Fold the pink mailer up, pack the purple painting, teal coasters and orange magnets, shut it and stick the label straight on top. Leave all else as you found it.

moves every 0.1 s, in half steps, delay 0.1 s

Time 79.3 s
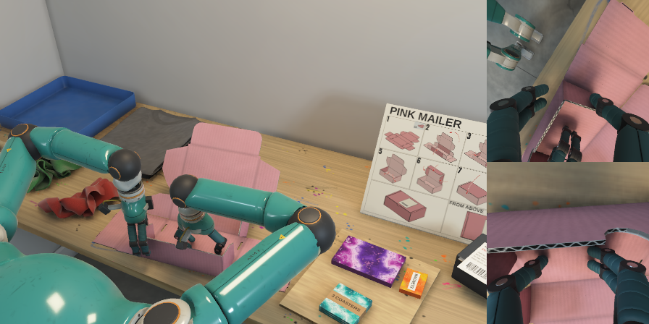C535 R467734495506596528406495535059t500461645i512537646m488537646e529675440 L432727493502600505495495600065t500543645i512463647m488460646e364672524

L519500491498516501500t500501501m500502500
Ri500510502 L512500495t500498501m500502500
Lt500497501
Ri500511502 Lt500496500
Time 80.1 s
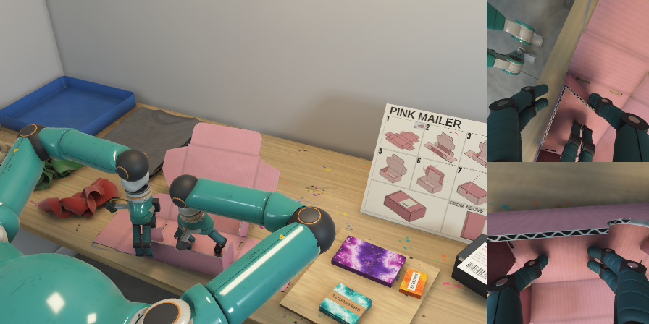C535 R467734495506596528406496535059t500461645i512537646m488537646e529675440 L436726492501600503504497600061t500541646i512463646m488462646e369673524

L503502497500508500500t500503500i500505500m500505500
Ri500512503 L505502497500508500500i500505500m500505500
Rt500499501 L505502497500508500500i500505500m500505500
L505502497500508500500i500505500m500505500
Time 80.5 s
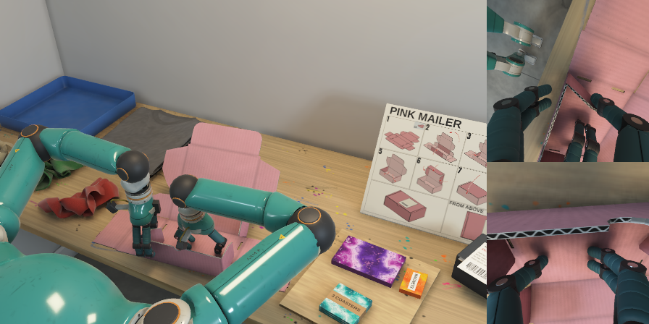C535 R467734495506596528406496535059t500461645i512537646m488537646e529675440 L437726490501600503510497599058t500544645i512469647m488469647e370673524

L503502497500508500500i500505500m500505500
Ri500512502 L503502497500506500500i500505500m500505500
L505500497500506500500i500505500m500505500
L505500497500508500500i500505500m500505500
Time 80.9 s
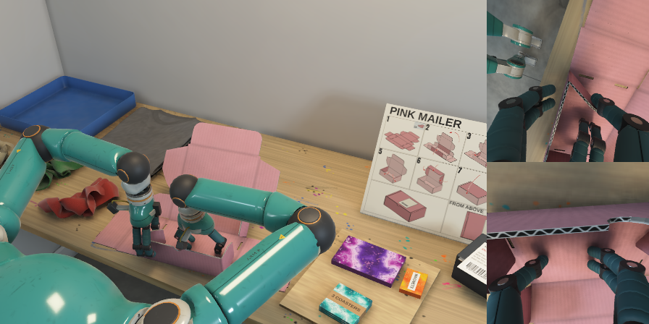C535 R467734495506596528406496535059t500461646i512537647m488537646e529674440 L437726489501600504515496599052t500544645i512475647m488474647e372673524

Rt500499500i500513502 L505502497499508502500i500505500m500505500
Li500505500m500505500
Li500505500m500505500
Li500505500m500505500
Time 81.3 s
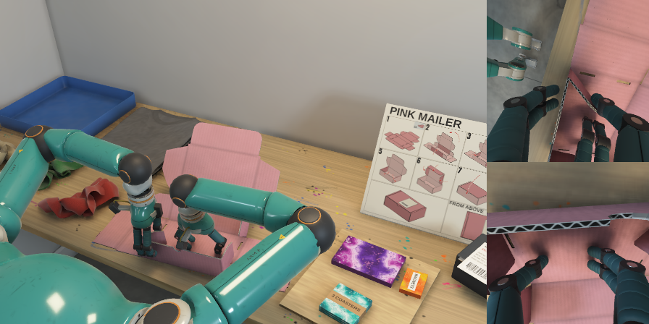C535 R468734495506596528406496535059t500462646i512537647m488537646e529674440 L438727489501600504518496598047t500544645i512480647m488479647e373673524

Li500505500m500505500
Ri500513501 Li500505500m500505500
Rt500499499 L499502502i500505500m500502500
Li500505500m500499500
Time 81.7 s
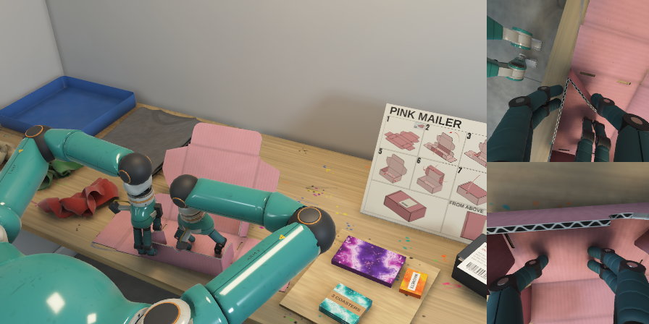C535 R468734495506596528406496535059t500462646i512538647m488537646e529674440 L438727489501600503518496598043t500544645i512486647m488484647e373673524

L499502502i500505500m500499500
L500500500i500501500m500501500
Rt500499500 Lt500487498i500508496m500510496
Lt500474495i500516492m500519492
L499502502t500472494i500519490m500520491
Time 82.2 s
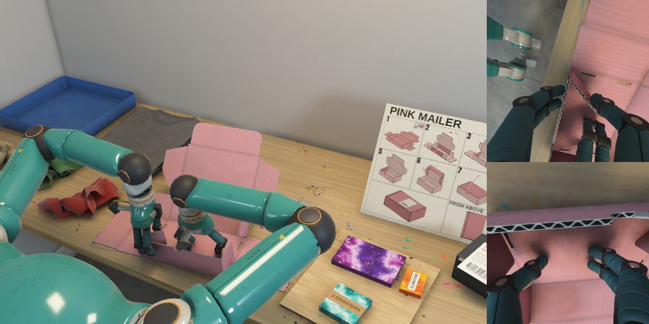C535 R468734495506596528406496535059t500461645i512538646m488537646e529675440 L437727488501600503518497598034t500539645i512490646m488486646e373673524

Rt500499501 Lt500487498i500512495m500512495
Lt500491498i500514495m500515495
Ri500509502 Lt500493498i500513495m500514495
L501500504t500490497i500514494m500516494
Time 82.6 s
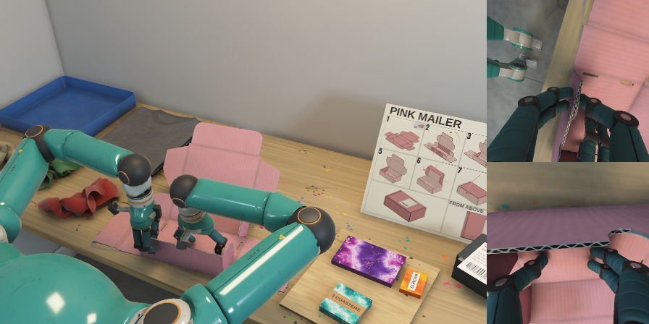C535 R468734495506596528406496535061t500461645i512541646m488537646e529675440 L437727488501600503519497598005t500520642i512500642m488496642e373674524

Ri500508502 L503500505t500488496i500514493m500516493
Ri500507502 Lt500483494i500518492m500520491
Ri500506503 Li500518492m500520491
Lt500482493i500518491m500520490
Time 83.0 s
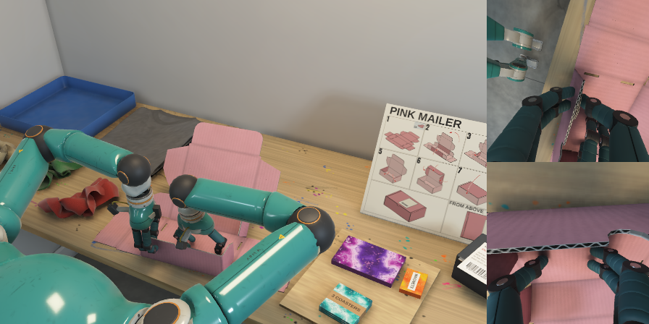C535 R468734495506596528406496535061t500461646i512541646m488537646e528675440 L437727487501600503519497598003t500521643i512503643m488499644e373673524

Ri500506502 L502502507i500518490m500520489
Ri500505502 Lt500481492
hold
Ri500504502
Lt500486495i500512493m500514493
L501502513501494498500t500496499i500504498m500504498
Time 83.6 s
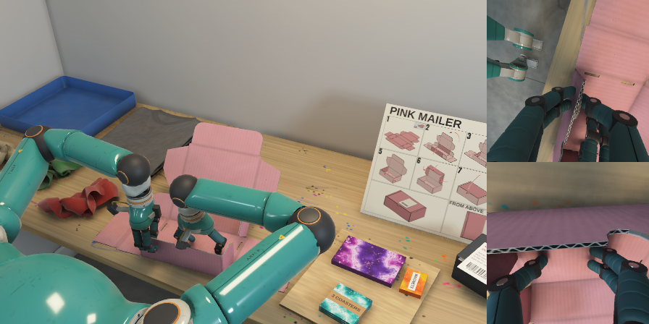C535 R467734495506596528406495535061t500461646i512540647m488537646e529675440 L437726487501600503519497598002t500522643i512504644m488500644e373673524

Ri500503502 L500502516501490498500t500501500i500499500m500499500
Ri500502502 L499504518500490500500t500502500i500498500m500498500
L497504518500490500500t500504500i500498499m500499499
Ri500501502 L495506517500488500500t500505500i500497499m500498499
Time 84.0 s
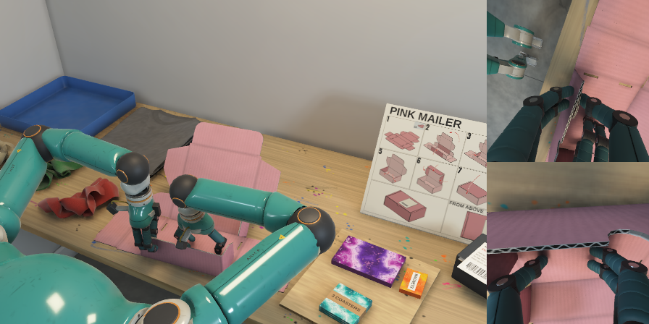C535 R467734496506596528406495535061t500461646i512540647m488537646e529675440 L437726489501600503513497599010t500523643i512499645m488494646e371673524

Rt500501500 L495504517500488500500t500517501i500483499m500479499
Ri500500502 L493504519500488500500t500529501i500465499m500467498
Rt500501500i500500501 L491504518502488501500t500530501i500463499m500467497
Ri500499501 L486502513502486499500t500513501i500474501m500481500
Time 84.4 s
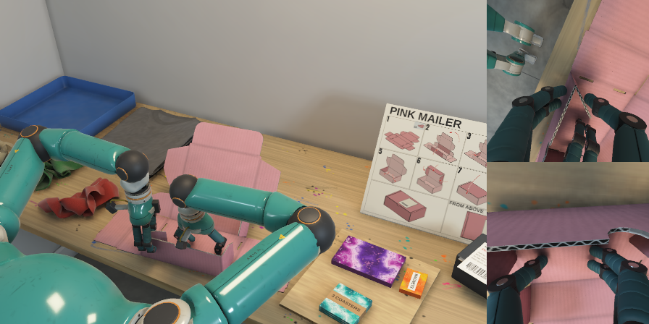C535 R467734496506596528406495535061t500461646i512540647m488537646e529675440 L436727491501600503506497600040t500538645i512485645m488477646e369674524

L482500512502482499500t500498500i500490501m500496501e475490500
L478496513502478499500t500491501i500499502e471484499
Ri500498501 L479488511503476497500t500491500i500502501m500504501
L483472510503478497500t500492500
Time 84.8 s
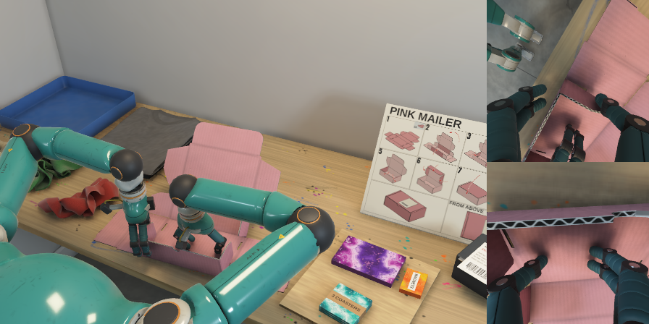C535 R467734496506596528406496535061t500460646i512540647m488537646e528674440 L432726494502600505493495600072t500549645i512460646m488460646e364672524

Ri500497501 L487458509502484499500t500492500
Rt500502500 L494446509
L496444507
Ri500496502 L497464503
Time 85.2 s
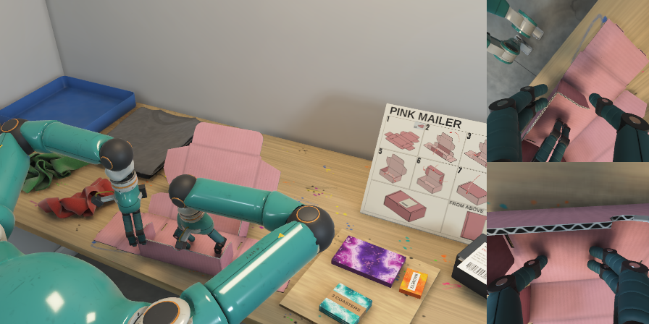C535 R467734496506596528406496535061t500460646i512540646m488537646e528674440 L429718496503600507481493598061t500540646i512462647m488462647e360667523

hold
Rt500503500i500495502 L501502502
hold
hold
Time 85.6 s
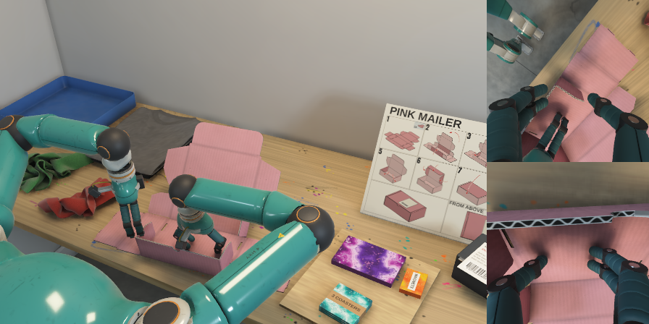C535 R467734496506596528406496535061t500460646i512539647m488537646e528674440 L429713496503600507481493598060t500539646i512462647m488462647e360665523

Ri500495501 L498500508499502498500t500499500i500501500m500501500
L482496545494518482500t500495500i500505500m500505500
Ri500494501 L466490584489534464500
L454488604487540455500t500495500i500505500m500505500
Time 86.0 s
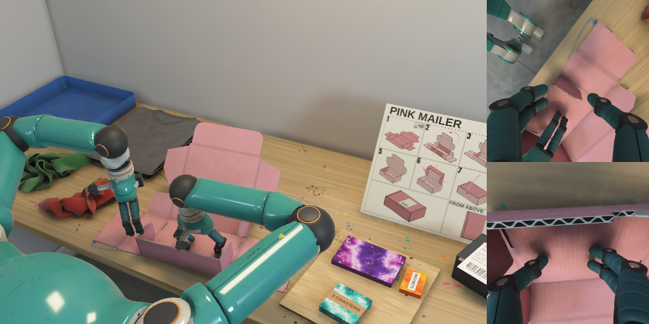C535 R467734496506596528406495535060t500461645i512540647m488537646e528674440 L428713499508600505486496599058t500538646i512463647m488463647e354667522

Ri500493501 L454490604487542455500t500496499
L463496602486540459500t500489498i500508499m500508499e403516458
L472506600482534464500t500499500i500501500m500501500
Ri500493501 L493534589471524478500
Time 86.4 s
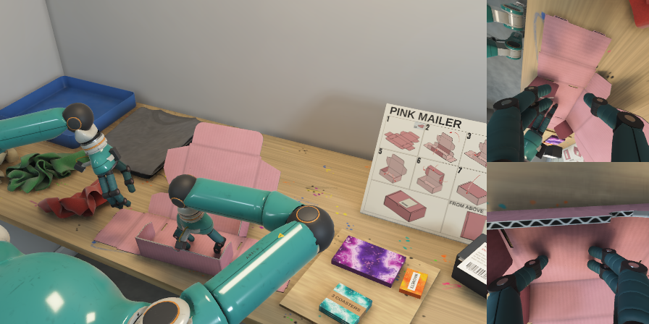C535 R467734496506596528406496535060t500461646i512539646m488537646e528674440 L419711521538591488516507598046t500531645i512468647m488468647e325673514

L516562574458514493500t500505501
Rt500502499 L534580559453506504500
L542580544454500509500
L543560524466496503500
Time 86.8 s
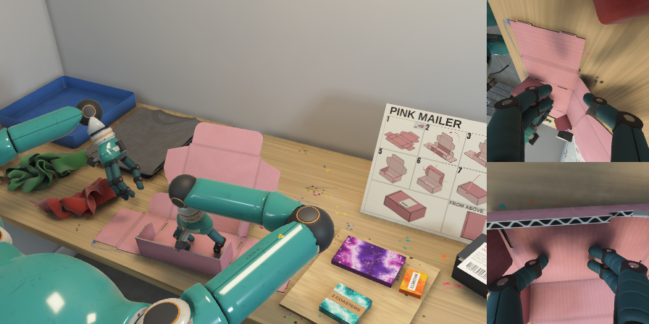C535 R467734496506596528406496535059t500462645i512539646m488537646e528675441 L421723538543578455528536589047t500533645i512468647m488469647e339687522

L544536505479494494500
L541514492488492489500e512520501
Rt500499501i500493502 L537504487493492486500e495510497
L514488477499496489500e477496494
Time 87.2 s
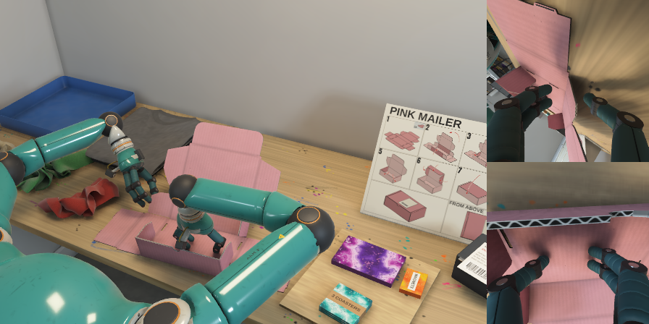C535 R467734496505596528406495535058t500463645i512538646m488537646e528675440 L429730538547569445527548584047t500533645i512468647m488469647e344692523

L489474470502500494500
Ri500493501 L485468463503502495500
Rt500498500i500493501 L492472459502502492500
L504476460497498489500
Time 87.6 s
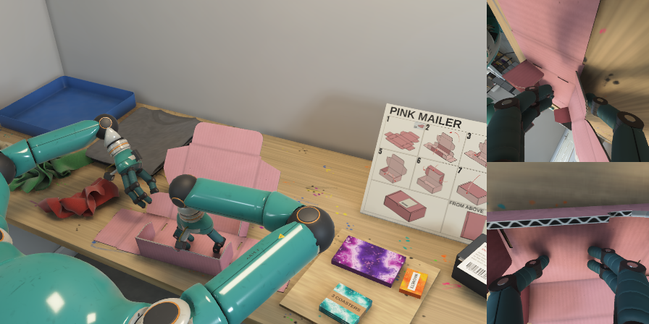C535 R467734496505596528406495535058t500463645i512538647m488537646e528674440 L430724531552566446529545584049t500534646i512468647m488468647e336690521

L514480462493494486500
Rt500498501 L521484466494492484500t500498500
Rt500498501 L527488470494492482500
R505524495495500495500t500497501 L526494478494492484500
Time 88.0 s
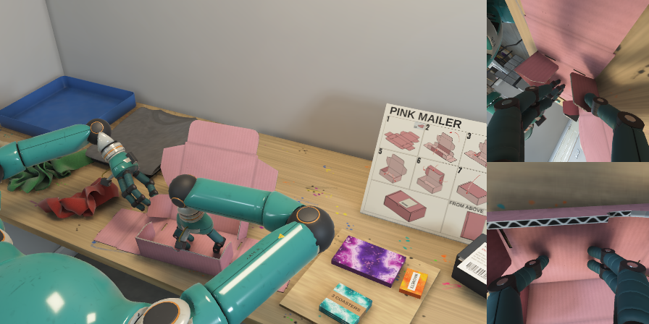C535 R467734496505596528406495535058t500462645i512538647m488537646e528674440 L433720523562558447530545584048t500534646i512468647m488468647e331691519

L525496482493492486500e491506496
L520500489495494488500
R508524494
Rt500497500 L487504509504506507500
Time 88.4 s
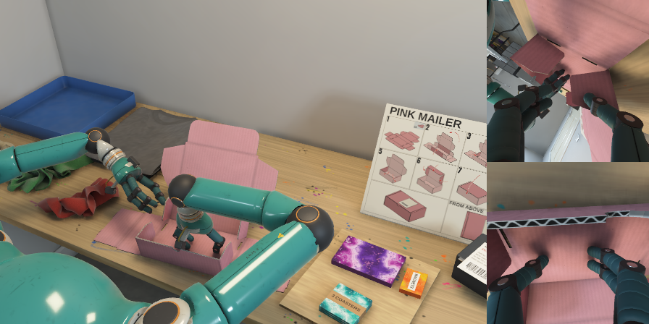C535 R467734496506596528406495535058t500462646i512537647m488537646e528674441 L437719519569551448530545584047t500533646i512468647m488468647e330692518

L465502522507512520500
Rt500496500i500494500 L456502528509514527500
Ri500495500 L456504528510514525500t500500499
L459506531508512523500
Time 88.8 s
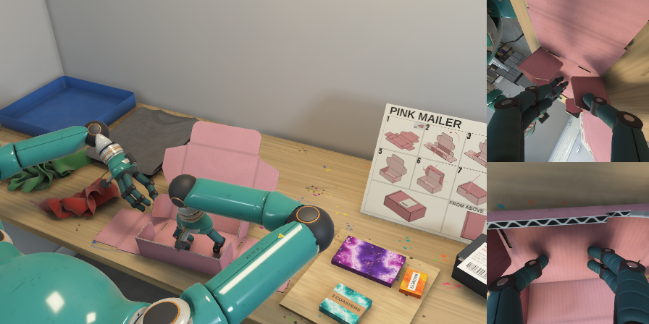C535 R467734496505596528406495535058t500462645i512537647m488537646e528674440 L431720523559560446531545584047t500532646i512468647m488468647e331689519

L462508535508512523500t500501500e517482506
L475514539508510517500e526488511
L490518545508510508500
Rt500495501 L505524551508508502500
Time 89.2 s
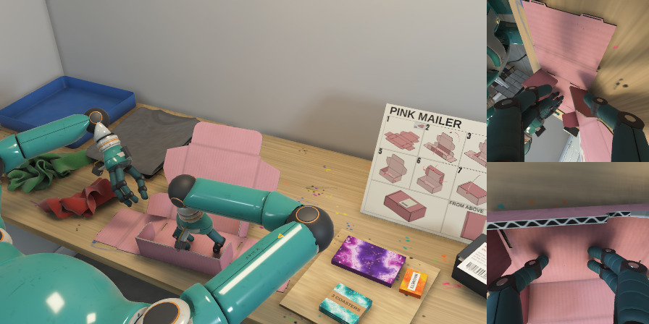C535 R467734496506596528406496535058t500462645i512538646m488537646e528675441 L422721530545571446531544584047t500533645i512468647m488468647e335686520

L517528554507506496500
Ri500495501 L523532556508506494500
L523530554508506494500
L514518533
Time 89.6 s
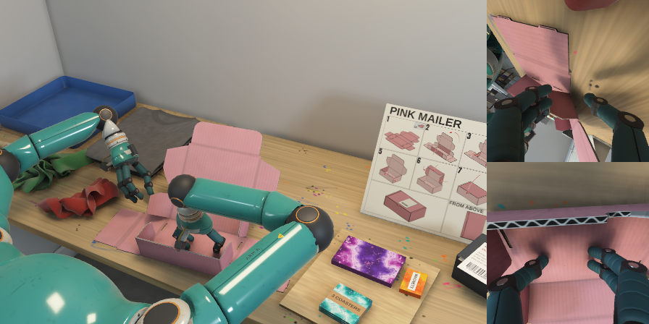C535 R467734496506596528406496535058t500462645i512538646m488537646e528675441 L424727541543573448536539585048t500533645i512468647m488468647e344690523

Ri500495502 L507506512
hold
Rt500495501
hold
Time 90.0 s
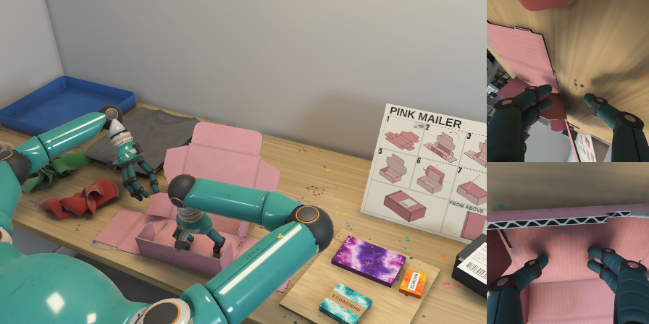C535 R467734496506596528406496535059t500461646i512538647m488537646e528675441 L426729545543574448538537585048t500533645i512468647m488468647e348691524

L514500495496496493500
Rt500495500 L527500491493492488500e494508498
Ri500495501 L532502488491492485500e496510499
L533502486493492486500
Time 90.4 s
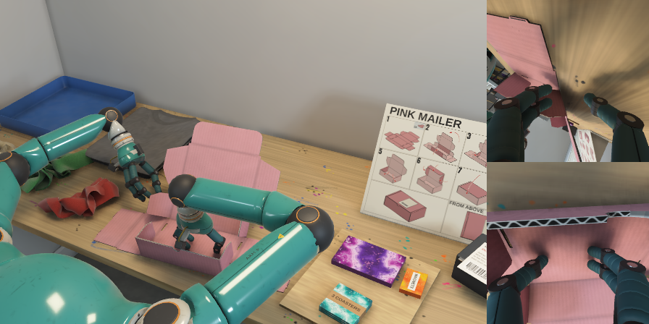C535 R467734496506596528406495535060t500461646i512538647m488537646e528675441 L429729544548570448538537585048t500533645i512468647m488468647e347692524

Rt500497500 L531502485493492486500
L528500487491492485500
Rt500498500 L523496483490492489500
L518492478491492494500
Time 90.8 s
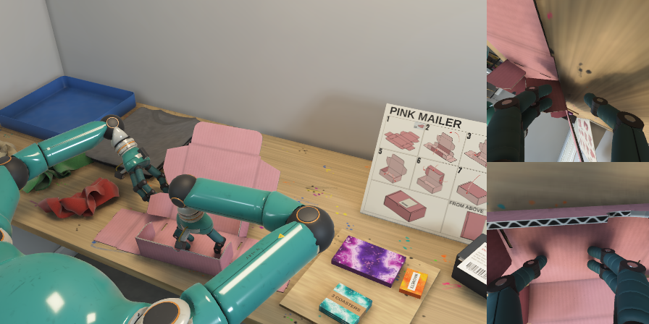C535 R467734496506596528406495535061t500459645i512538647m488537646e528674440 L436729541558562447537538585048t500533645i512468647m488468647e346696523

L516492479489490495500
Rt500499500 L518496480487488495500
L521500483489488493500
Ri500495500 L522500487492490492500
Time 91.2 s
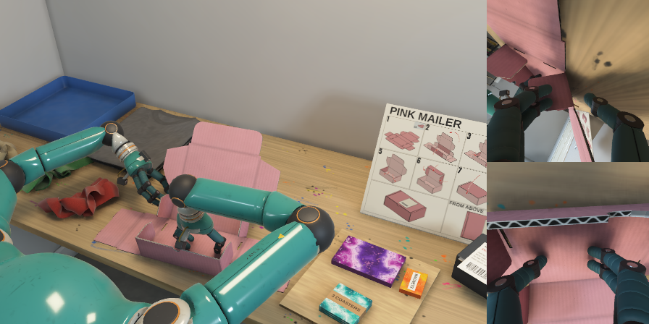C535 R467734496505596528406495535061t500459645i512538647m488537646e528674440 L440727536566554448532543584048t500533645i512468647m488469647e342699522

Rt500500501 L523502492493492494500m500499500
L520504493495494497500e502502501
Rt500500501 L518504496
L515504498498498501500
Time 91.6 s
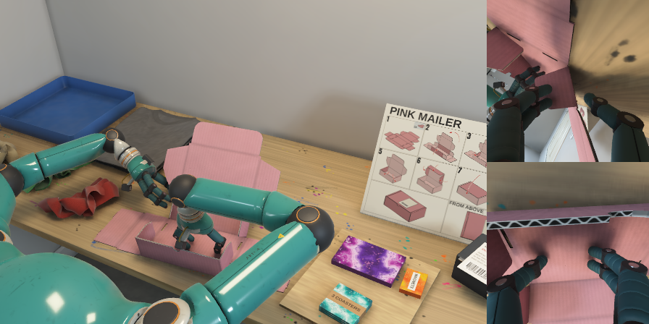C535 R467734496506596528406496535061t500460645i512538646m488537646e528674441 L444727534570549449529546584048t500533645i512468647m488468647e342700522

Ri500494501 L511504499
hold
Rt500500501
hold
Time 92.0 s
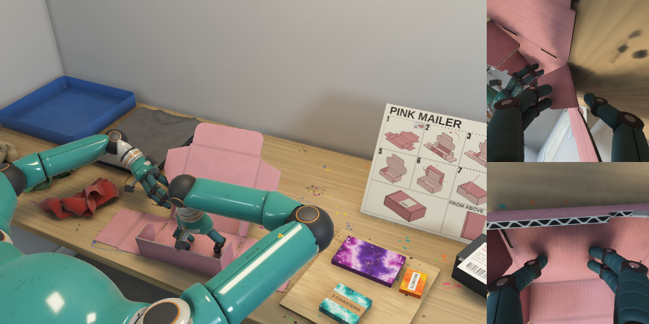C535 R467734496506596528406496535060t500460646i512539646m488537646e528674441 L446728534570549449528547584048t500533645i512468647m488468647e343700522

hold
Ri500493501
Rt500501500
L502504501
hold
Ri500492501
Rt500501499
hold
Lt500495500i500505500
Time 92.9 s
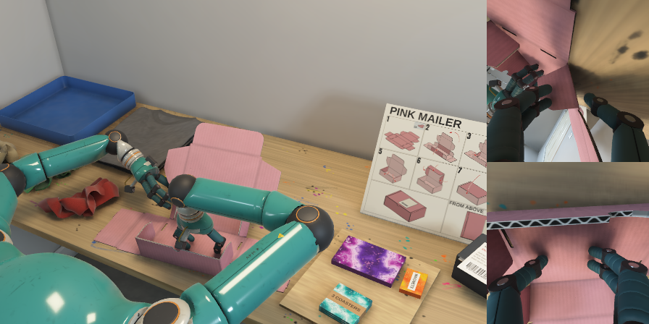C535 R467734496506596528406496535060t500461646i512539646m488537646e528674441 L446728534570549449528547584048t500533645i512468647m488468647e343700522

Ri500492501 L504504501498500499500
L506506500496500499500t500495500i500505500
L506506500494500500500t500495500i500505500
Ri500491501 L504506501494500500500t500495500i500505500
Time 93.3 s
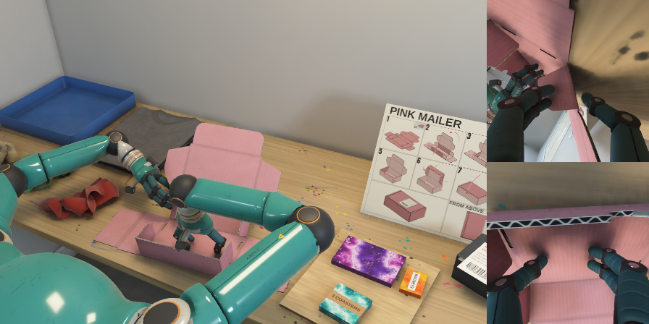C535 R467734496506596528406495535060t500460645i512539646m488537646e528675440 L446728533571548448529548583042t500529645i512473647m488468647e344701522

L504506501494500498500t500495500i500505500
Rt500502501 L504506499496500499500t500495500i500505500
L506506500496500501500t500495500i500505500
L506506500494498500500t500495500i500501500
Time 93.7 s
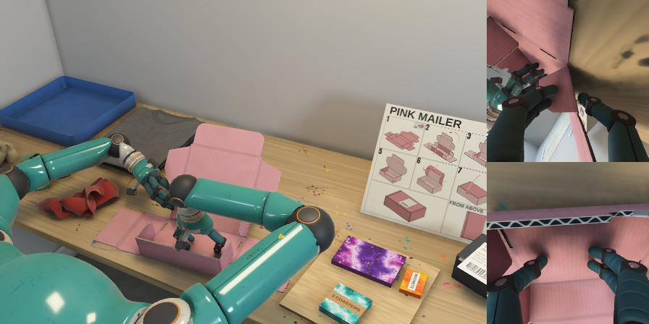C535 R467734496506596528406495535060t500460645i512538646m488537646e528675440 L447729533571546446529551581033t500523645i512478647m488468647e345702522

L506506500494498498500t500495500i500499500
Rt500502500 L504506499496500499500t500495500
Ri500490501 Lt500495500
Lt500496499i500504499m500503500
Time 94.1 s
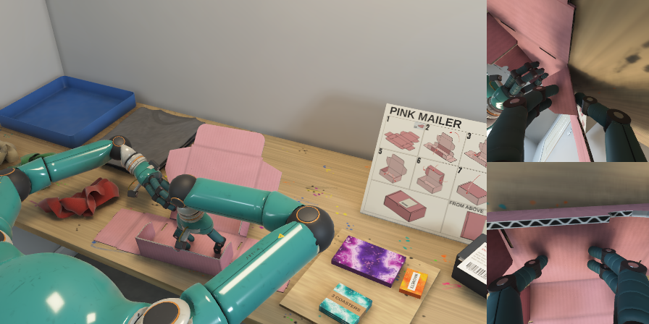C535 R467734496506596528406496535060t500461646i512539647m488537646e528674440 L448730533571543445529554579028t500517646i512478647m488468647e346704522

Lt500495497i500507498m500505499
Rt500503500 L502500501502500499500t500494497i500509498m500507499
L501498498505502497500t500493497i500508498m500506499
Ri500490500 L499498498507502496500t500493498m500505499
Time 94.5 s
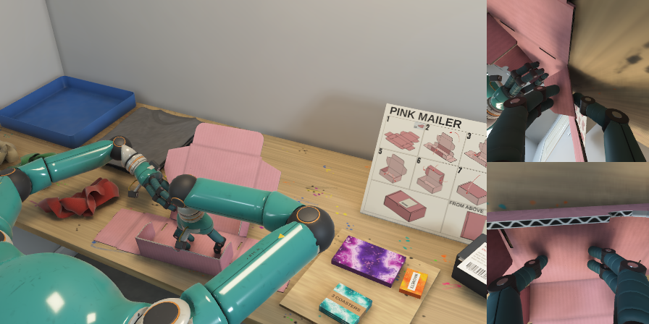C535 R467734496506596528406495535060t500461646i512538647m488537646e528674440 L448730532571543445529553579021t500514644i512480646m488472646e346704522

L497498495510502494500t500493497i500506498m500504499
L497498495512502495500t500493497i500507498m500504499
L497496495512502495500t500492498i500509498m500504500
L497498495514500493500t500492498m500504500
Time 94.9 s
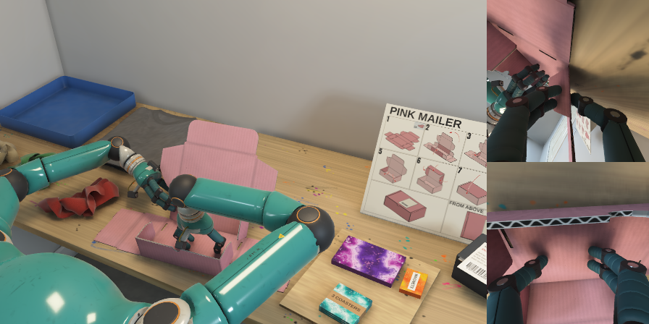C535 R467734496506596528406495535060t500461646i512538647m488537646e528674440 L448730531572544447532547582014t500511643i512483646m488477645e344704521

Ri500489500 L497498495514500493500t500491497i500509498m500504500
L497498495514500495500t500490496i500510497m500505499e482488497
L497498495514500495500t500490496i500511497m500506499
Rt500504500 L497498495514500493500t500489496i500512496m500506499
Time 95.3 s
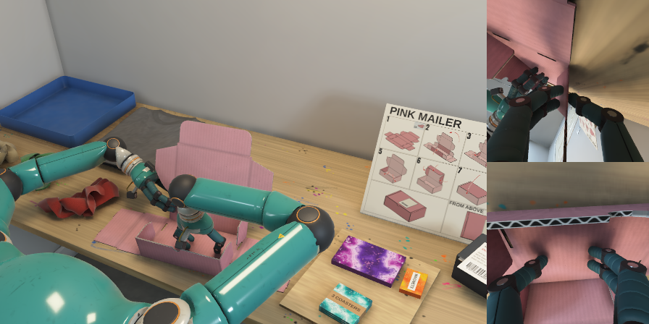C535 R467734496506596528406495535060t500461646i512538647m488537646e528674440 L447729530574547451534536587006t500507643i512487646m488481645e340703521

L495500495514500493500t500490496i500512496m500505499
L495500495514500495500t500488495i500514495m500505499
Rt500504499 L497500495516500496500t500487494i500515494m500506498
L497500495514500495500t500486493m500507497
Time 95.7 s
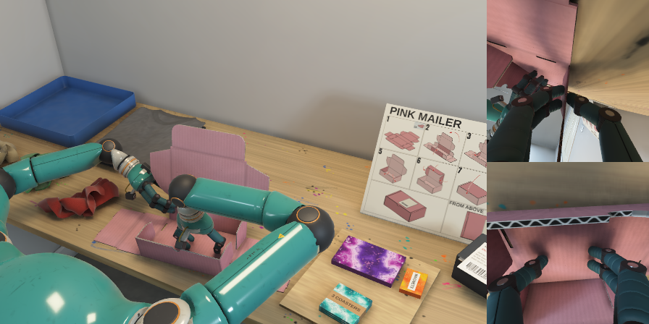C535 R467734496506596528406495535060t500461646i512538647m488537646e528674441 L447728529576548456536525590001t500505643i512488646m488485644e336702520

Lt500485492i500517493m500508497
Rt500502500i500489500 Lt500484492m500509497
Rt500501500 Lt500484491i500518492m500509496
Lt500483491i500519492m500510496
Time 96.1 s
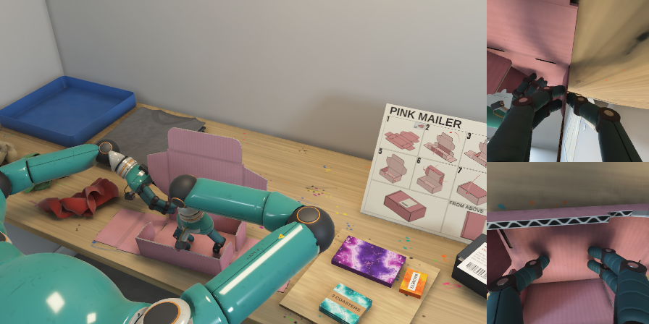C535 R467734496505596528406495535057t500463645i512538646m488537646e528675440 L446728528577549459536519591000t500504644i512489646m488485644e334701519

R504502491t500509500m500492500 Lt500482490i500520491m500511496
R501468480t500512500i500487500m500488500
R498432477t500511500i500488500m500488500 Lt500481489i500521490m500512495
R494410476t500511500i500488500m500488500
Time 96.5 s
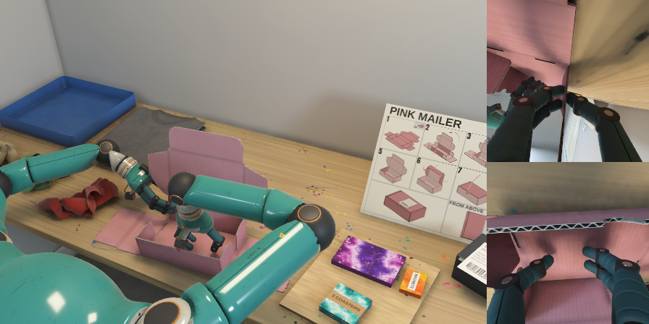C535 R467730493507596526406497535040t500472645i512528647m488530646e528673440 L446728528577549459536519591000t500504644i512489646m488486644e334701519

R498414477500502500500t500511500i500488500m500488500e498450483 L500502500t500480488i500522489m500513494
R506420477499506504500t500511500i500488500m500488500e503450474
R526436478496514514500t500504500i500495500m500490500e519472458 Lt500478487i500524488m500514494
R558454482495528526500t500504501i500495500m500495500e543498431
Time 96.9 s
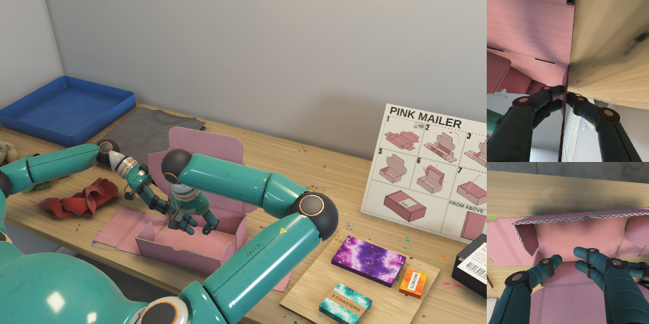C535 R467711488506596526408495538015t500484645i512515647m488517647e529662436 L446728528577549459536519591000t500504644i512489646m488486644e334701519

R587474485493540535500t500504499i500496499m500497499e555514409 Lt500477486m500515493
R601484487493548542500t500515494i500488495m500490496e555520394
R604488488492550546500t500504499i500496499m500496499e547524390 L501498502
R607488487492550546500t500508497i500493498m500492498e536522394 L504490509
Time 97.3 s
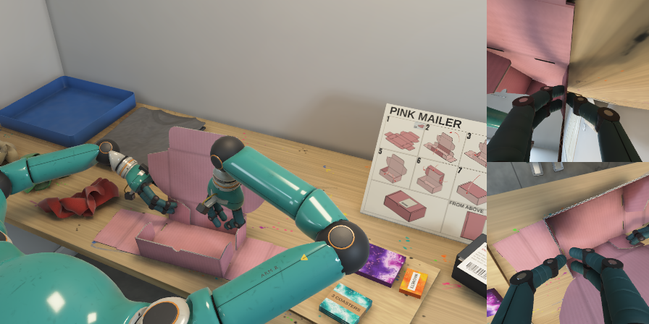C535 R486706485486596523428474564000t500493643i512508644m488509645e539664417 L446728528577549459536519591000t500504644i512489646m488486644e334701519

R605494486492550546500t500493503i500506502m500504502e524514401 L506478510
R599506485492550546500i500505502 L503472503
R594522481492548547500t500493503 L499468498
R584538479490546547500 L497462495t500481489i500523489m500514494
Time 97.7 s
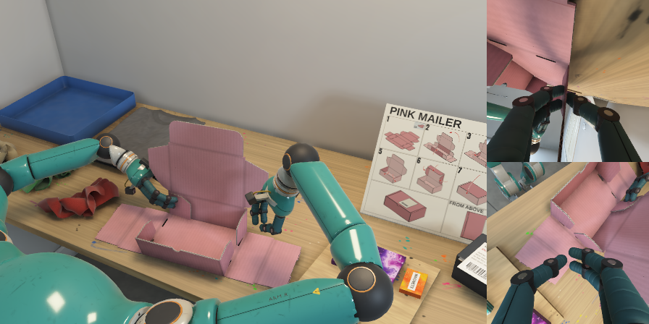C535 R508705482462588527469460586004t500489644i512510646m488510646e545668396 L447724529577549459536519591000t500504644i512489646m488486644e336700520

R580546478487546548500 L496460491t500486493i500519491m500510496e494476500
R578552477487546548500 L495460488e492474500
R572554479490544547500 L493460486i500518492
R560556483491538541500 L494460484
